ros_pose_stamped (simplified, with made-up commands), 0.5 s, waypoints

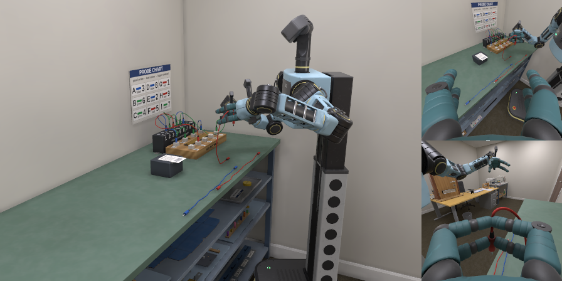R 349 -7 277, -8 99 -9, 100 8 0, 0, tips 19 -5 108, 19 6 108, -19 10 107, -19 -10 108. L 361 461 392, 31 -86 -40, -94 -34 0, 112, tips 19 66 131, 19 -66 131, -19 -66 131, -19 66 131. Base. Camera 443 1759 685, 1 -96 -28, -100 -1 0
right_pose: {position: {x: 0.3485, y: -0.0066, z: 0.2774}, orientation: {x: -0.500, y: -0.542, z: -0.458, w: 0.496}}
right_gripper: {position: 0.0000}
right_thumb: {thumb_x: 0.0186, thumb_y: -0.0052, thumb_z: 0.1076}
right_index: {index_x: 0.0186, index_y: 0.0056, index_z: 0.1075}
right_middle: {middle_x: -0.0186, middle_y: 0.0101, middle_z: 0.1074}
right_ring: {ring_x: -0.0186, ring_y: -0.0101, ring_z: 0.1076}
left_pose: {position: {x: 0.3614, y: 0.4615, z: 0.3916}, orientation: {x: 0.686, y: -0.481, z: 0.448, w: 0.312}}
left_gripper: {position: 0.1117}
left_thumb: {thumb_x: 0.0186, thumb_y: 0.0660, thumb_z: 0.1311}
left_index: {index_x: 0.0186, index_y: -0.0661, index_z: 0.1311}
left_middle: {middle_x: -0.0186, middle_y: -0.0661, middle_z: 0.1311}
left_ring: {ring_x: -0.0186, ring_y: 0.0661, ring_z: 0.1310}
base: {forward: 0.0000, left: 0.0000, turn_left: 0.000}

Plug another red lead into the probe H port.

right_pose: {position: {x: 0.3695, y: -0.0502, z: 0.2932}, orientation: {x: -0.572, y: -0.446, z: -0.506, w: 0.467}}
right_thumb: {thumb_x: 0.0186, thumb_y: 0.0046, thumb_z: 0.0996}
right_index: {index_x: 0.0186, index_y: -0.0082, index_z: 0.0956}
right_middle: {middle_x: -0.0186, middle_y: -0.0046, middle_z: 0.0953}
right_ring: {ring_x: -0.0186, ring_y: 0.0050, ring_z: 0.0954}
left_pose: {position: {x: 0.3614, y: 0.4616, z: 0.3916}, orientation: {x: 0.686, y: -0.481, z: 0.448, w: 0.312}}
left_thumb: {thumb_x: 0.0186, thumb_y: 0.0661, thumb_z: 0.1310}
